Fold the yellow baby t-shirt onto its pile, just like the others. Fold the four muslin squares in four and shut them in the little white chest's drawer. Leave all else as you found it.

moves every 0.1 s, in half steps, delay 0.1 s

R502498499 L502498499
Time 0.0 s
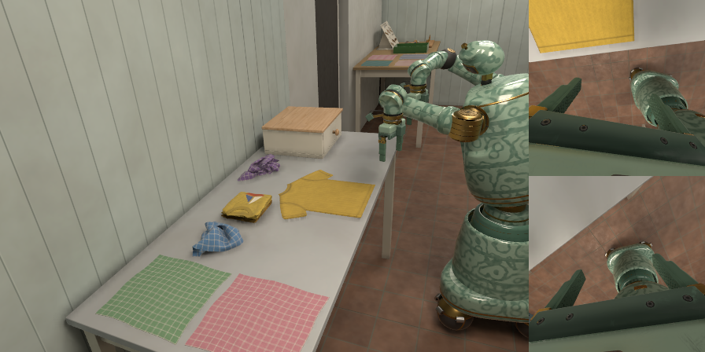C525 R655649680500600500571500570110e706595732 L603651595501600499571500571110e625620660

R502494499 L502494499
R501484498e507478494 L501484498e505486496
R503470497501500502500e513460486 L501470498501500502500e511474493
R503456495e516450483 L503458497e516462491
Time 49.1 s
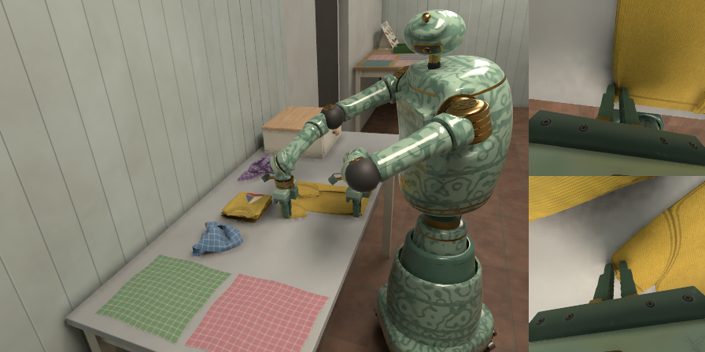C525 R503691568501600503544497590011e552614613 L565692559501600503544497590009e554615489

R504504507 L504504505
R504504505500500500495
R502504506
hold
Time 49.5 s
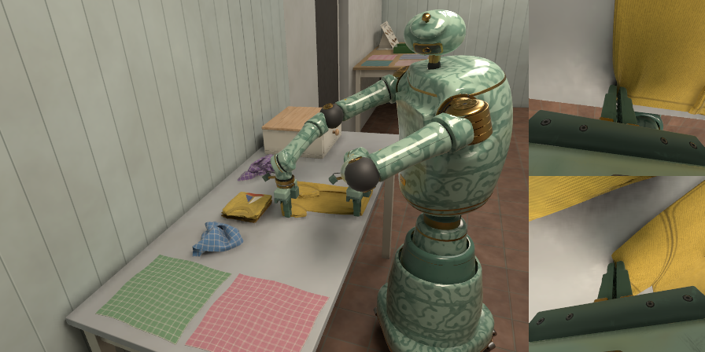C525 R503691568501600503543497590002e552614615 L565692560501600503544497590004e554615490

R501504504 L502504501
hold
hold
hold
hold
hold
R501506504
hold
R501504504
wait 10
R501506502
hold
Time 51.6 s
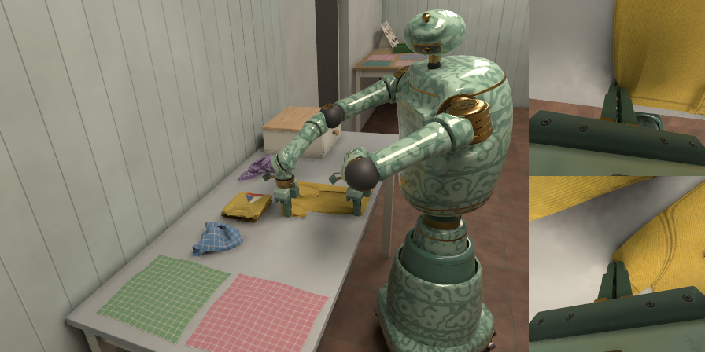C525 R503691569501600503543497590002e552614615 L565692560501600503544497590004e554615490

hold
R501504502
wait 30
R503492503 L501498502
R504476507 L502492501
R505464511 L503488503
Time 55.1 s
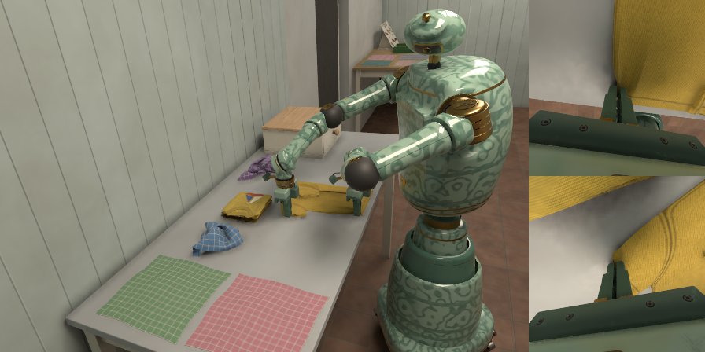C525 R504689569501600503543497590002e551613617 L565691560501600503544497590004e553615490

R508458514 L504484505498500501495
R510456520496500501500 L504482507496500501500
R514456529492500502500 L507482511494500502500
R519456540490500503500 L508482514491500505500
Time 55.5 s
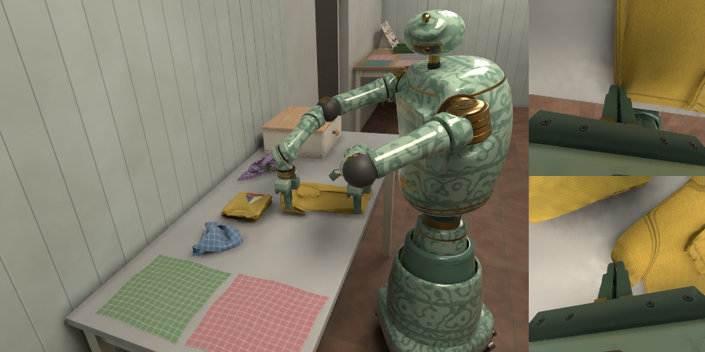C525 R506681573500600501543499590002e550607628 L566688562500600501544499590003e552612493

R523456548489500505500 L509484516489500505500
R527460555487502506500 L510486520487500506500
R529466562485502504500 L513486524487500506500
R533474570485500504500 L513488525487500506500
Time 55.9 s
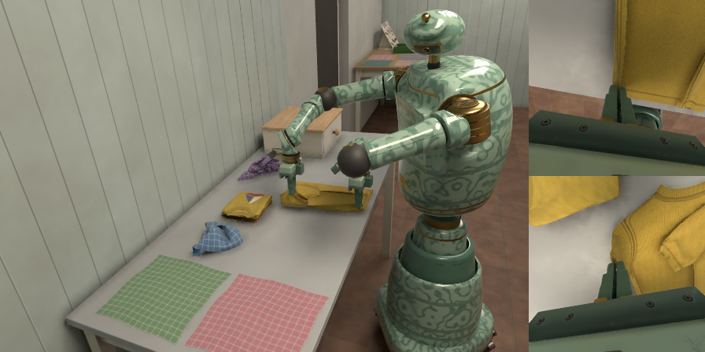C525 R511672584495600492544510589002e552603649 L568685566496600492544508590003e550608504

R536482573487500506500 L513490525487500506500
R536490573487500506500 L514494527487500506500
R536500573487500506500 L512498528487500506500
R534510572487500506500 L513502525489500505500
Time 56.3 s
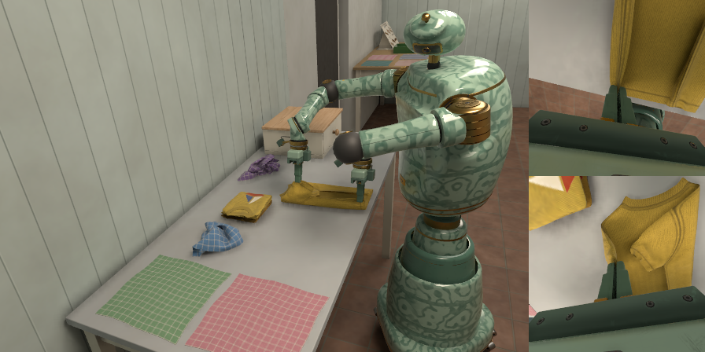C525 R518670598491598483543519588002e562603669 L570683571493599484543517589003e550604518

R530518566485500506500 L513504524489500507500
R528526557487500506500 L510506520489500507500
R526532551487500506500 L509508518489500505500
R520536542487500506500 L508512514489500505500
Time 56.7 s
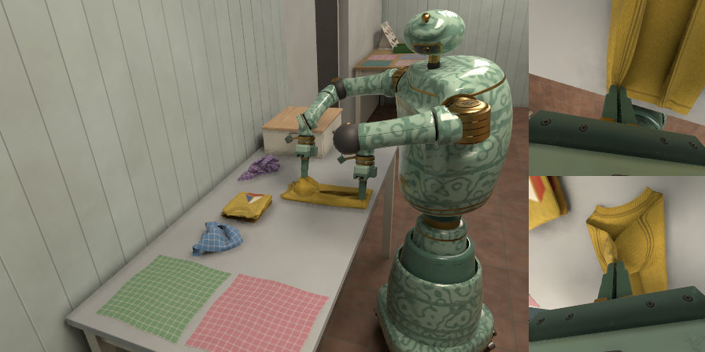C525 R524674611487596474542529586002e575606683 L572684576488597476542526587003e553603529

R515538533489500505500 L506514513491500505500
R513538524491500505500 L505514509491500505500e513518525
R509536516491500505500 L504514505491500505500e512524520
R505536509491500505500 L503512503493500504500e510524514
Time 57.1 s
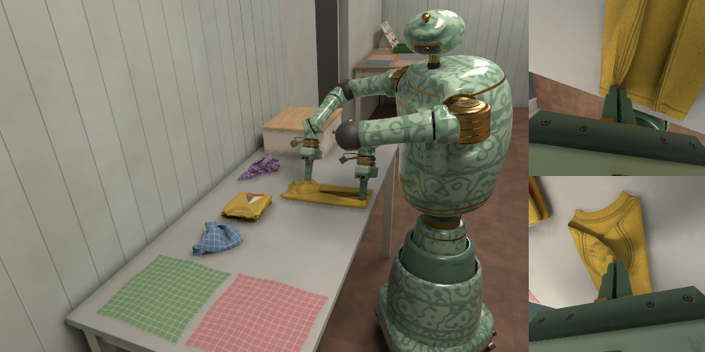C525 R528683618483592465541538583002e583610688 L574688578485594469541535585003e556607535

R504532505491500505500 L502510501493500504500e509520512
R501518502 L500506500
hold
hold
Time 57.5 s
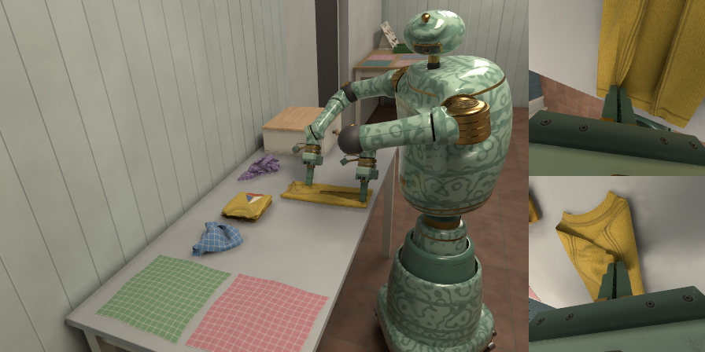C525 R528688619481590462540543581002e585612689 L574689579483592466540538583003e557609536

L502500499
R502500499
R502498499500500500516 L502498499500500500516
R502494499 L502494501
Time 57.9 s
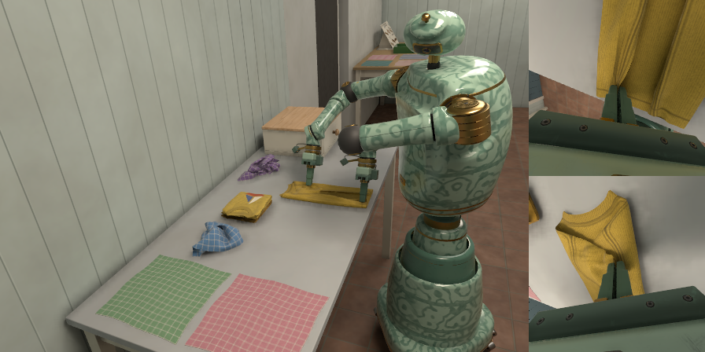C525 R528688618481591462540542581002e585612689 L574689579484593466540538583010e557609536

R501488502500500500520 L502492501501502498512e500508494
R501488504 L504492505e500514492
R504492505 L504494505e503516495
R507496511502500499500 L505496511504500499500e503516497
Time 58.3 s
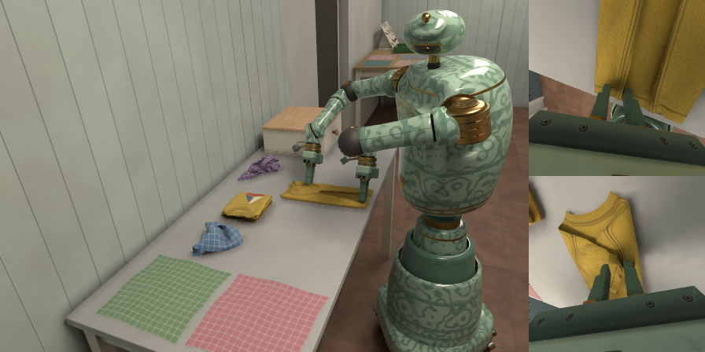C525 R528686619481591462540542581022e585611690 L574688579484593466541537583022e557611535

R509498518503500497500 L507496517508500498500e502518493
R510498522505500496500 L507496519510500497500e503516495
R510498520 L507498519507500496500e503512497
R512498520504500499500 L510498520509500495500
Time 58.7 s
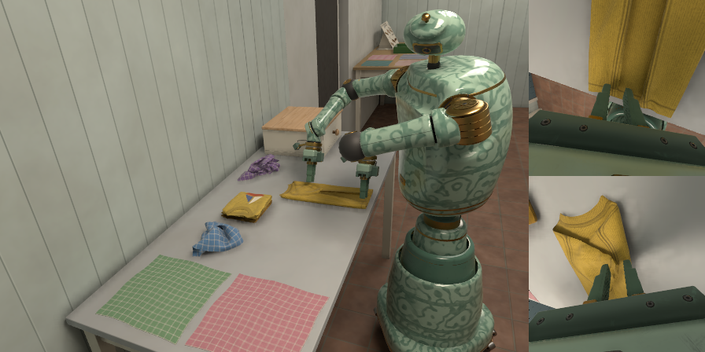C525 R530686624483592464540540582022e587610691 L576687584487595472542531585022e558614534

R512498520506500498500 L507496519509500495500
R512482520510494497500 L495480514511502495500
R513466517511488495503 L484466509513504494503
R517456516515484494500 L478456502517508493500
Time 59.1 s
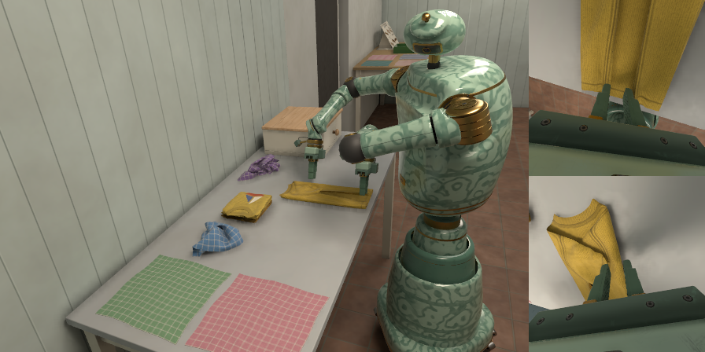C525 R533682627486594469538534586025e589607693 L575684586490597479544523587025e556614531

R518456514517482493500 L477454498516510491500
R519464509517480495500 L479462491516512491500
R518474504517476495500 L483474484516512491500
R517484495516472498500 L486484473511516495500e493516442
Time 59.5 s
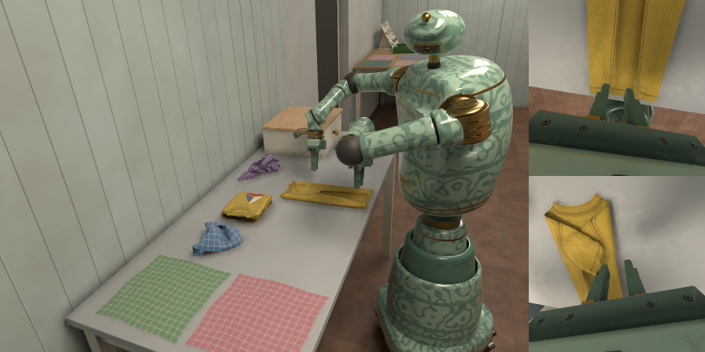C525 R537674629494598479525522594025e587603693 L570676585495600492552509585025e553612520

R517490487513470503503e481490491 L488490464508520498503e495514443
R518492481512468505500 L487494454506522500500e497510436
R518492474512468505503 L489494443506522500500e499506428
R518494468511468503500 L492494432504520501500e504508416
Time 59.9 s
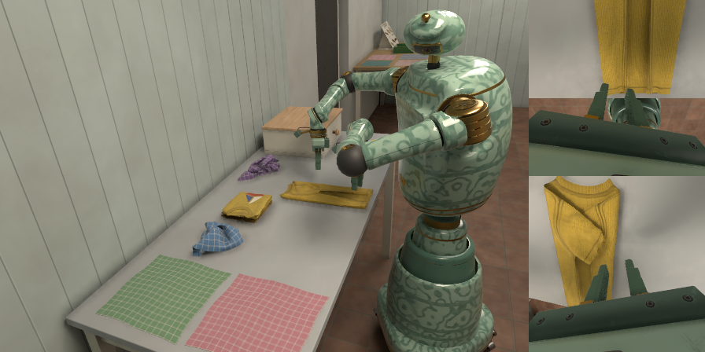C525 R540673626495599487503513599029e583602690 L567674575495600498565504576028e552615506

R517496462509468504500 L494496423504520499500
R515496457509470504500 L496496418504520499500
R515496455509472504500 L500496417504520499503
R512496453509476504500 L503498420504518501500
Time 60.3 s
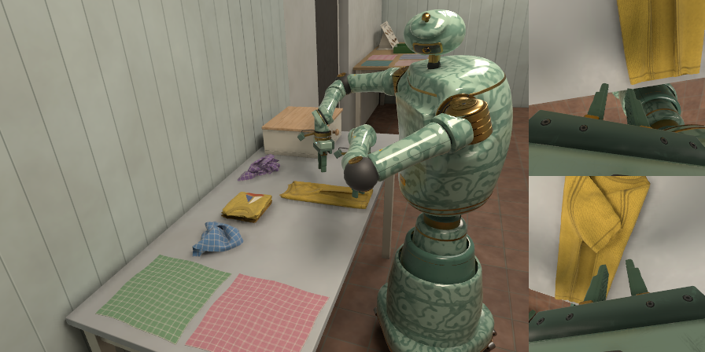C525 R543672616495600494478505597029e576602685 L566673556496600503577501564031e555616486

R511498456507478502503 L504500424504514499500
R508500461507482502500 L507500434502512499500e535506422
R507500465505484503500 L508498444502510499500e535506437
R504498478 L506498467
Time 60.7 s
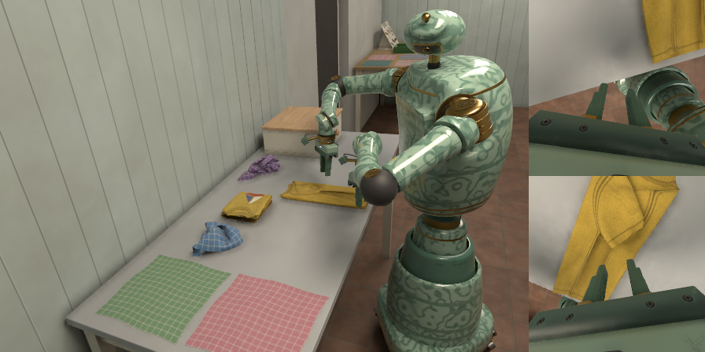C525 R544672608494600497467500594032e569603678 L567673544496600506581499558031e562617469

L501500487
L500500500
hold
hold
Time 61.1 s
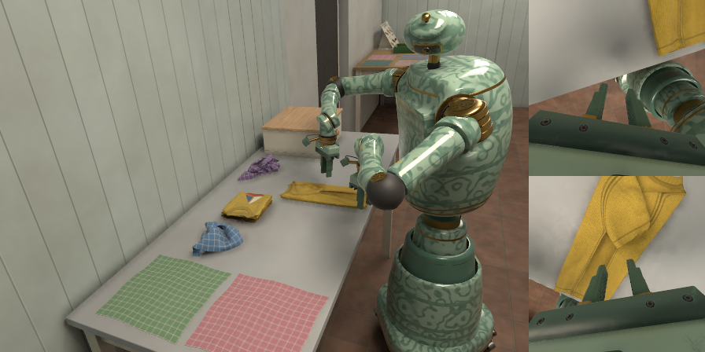C525 R544672607493600497466500594032e568603677 L567673543497600506582499558031e563617467

hold
B500501496
B501502486
B503504470
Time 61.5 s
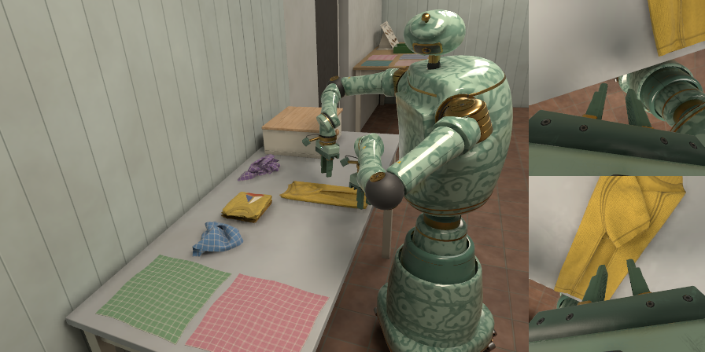C525 R545672609493600497467500595032e570603678 L567673543497600506582499557031e561617468

B504506455
B505508442
B506509433
B506509428
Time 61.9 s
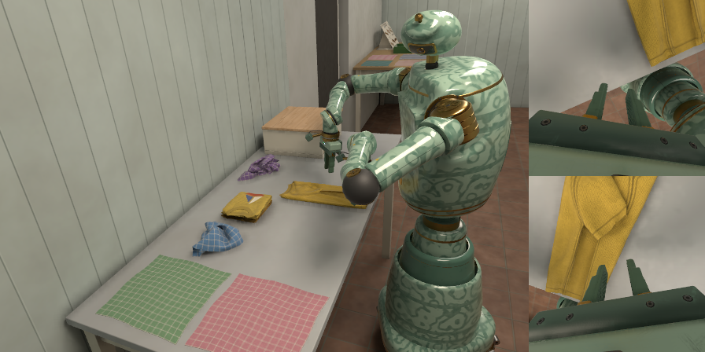C525 R551672621493600499483500598032e586603685 L562673553498600506590499543031e545617480

B506509428
B506509431
B506509437
B505507448
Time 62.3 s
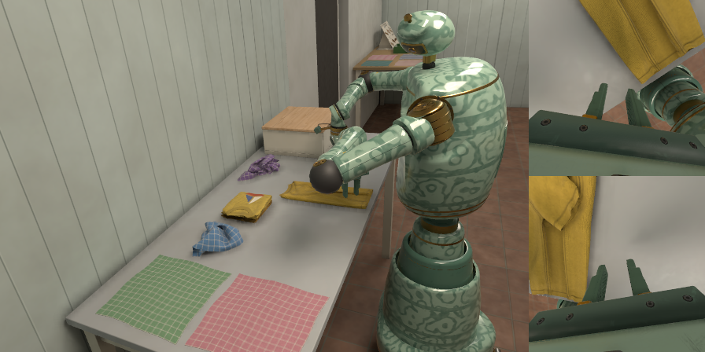C525 R561672635493600500503500600032e609603691 L559673566499600506597499524031e527617498

B503505462
B502503477
hold
hold
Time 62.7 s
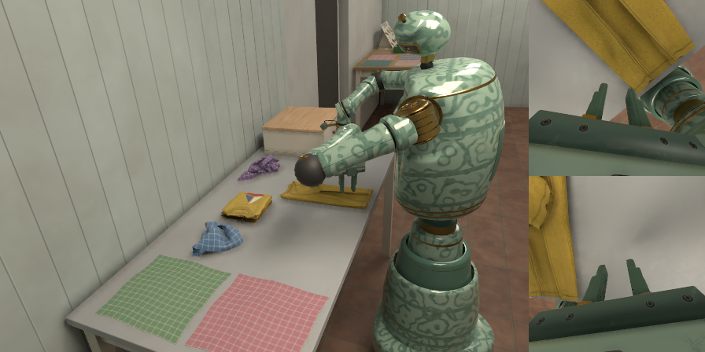C525 R566672640493600500511500599032e618603692 L558673571499600507599499516031e521617506

hold
hold
R503500497500492500500 L502500499500504500500
R507500494501484502500 L504500499500508500500
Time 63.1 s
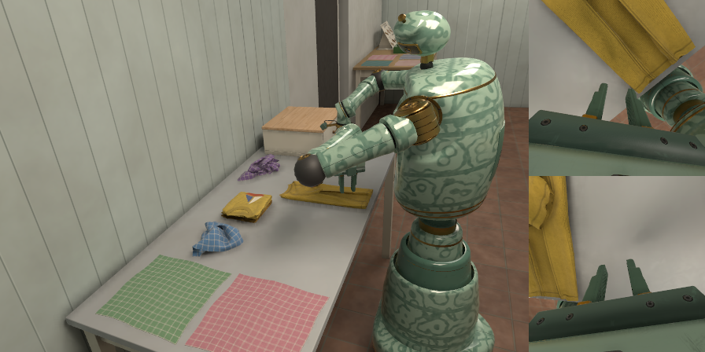C525 R566672639493600500508500600032e618603692 L558673571500600507599499515031e521617506

R509500494501480502500 L504500499502512499500
R510500491499478502500 L506500498502514499500
R511500487498476501500 L508500498502514501500
R512500484500472500500 L508502498502514501500
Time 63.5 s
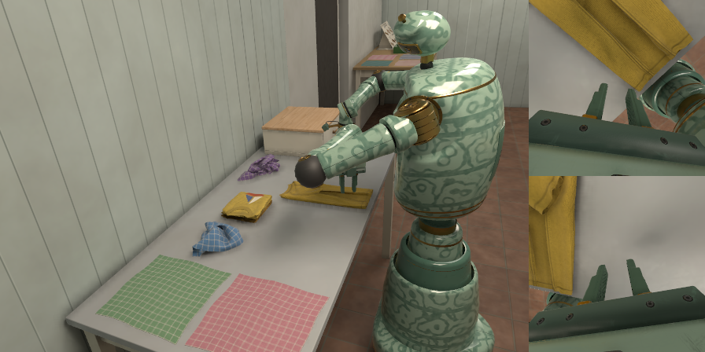C525 R568672637492600498493501600032e619604692 L559673571500600508600499506031e521618505

R514502482501470502500 L508504498502514499500
R515504477501470502500 L508504498502516499500
R517506472499470502500 L510504497502518499500
R519506470499468502497 L512504497502518499500
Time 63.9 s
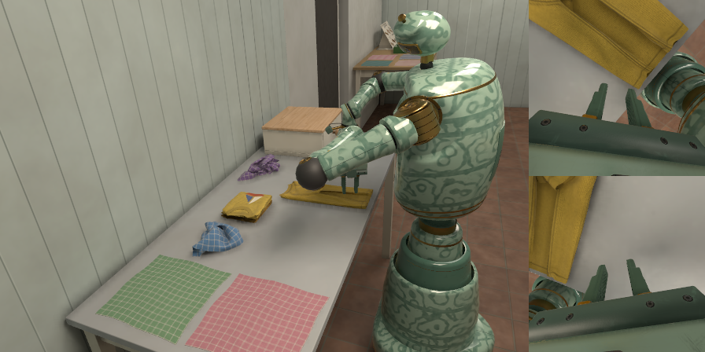C525 R571673632491600496468501595032e618605692 L561675570502600509600499492031e522619504

R518506468499468502500 L514506498502518501500
R519508464501466502500 L514508498502518501500
R521510461501466502500 L514508498502518499500
R522510459498466501500 L514510498502518499500
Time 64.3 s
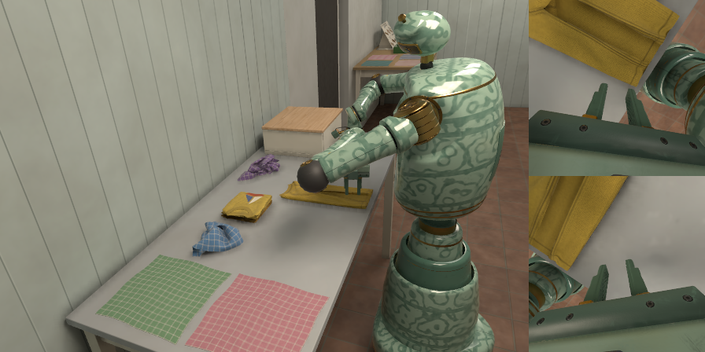C525 R575675625491599494448500585029e616608690 L563676570503599510598499481031e523622504

R522510459498468501500 L514510498502518499500
R522510459499468502500 L515510500502518499500
R520510459501468502500 L513510501502518501500
R520512459501470502500 L515512500502516501500
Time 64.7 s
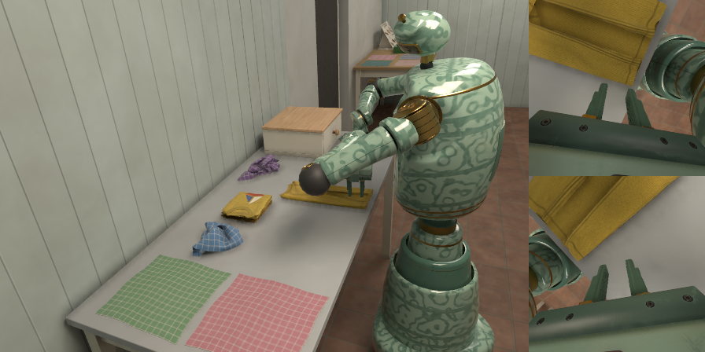C525 R579677617492599492429500571029e612612687 L566678570504599511595500468031e524624504

R521514455498472501500 L515512502500514500500
R520518453498472501500 L516514504500510500500
R517522450500474500500 L517518508500508500500
R517524450500476500500 L519520509500508500500
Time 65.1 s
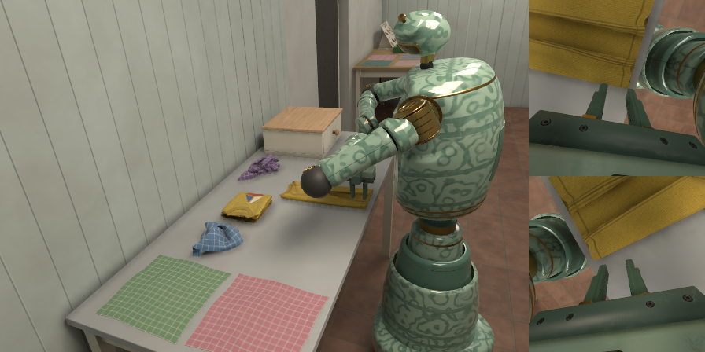C525 R583682605494599490415500553029e606617681 L570682571505599511591500459031e525627506

R516522452500480500500 L519520509500508500500
R516520458500482500500 L517516508500506500500
R509512473 L510510506
R503504489500496500500
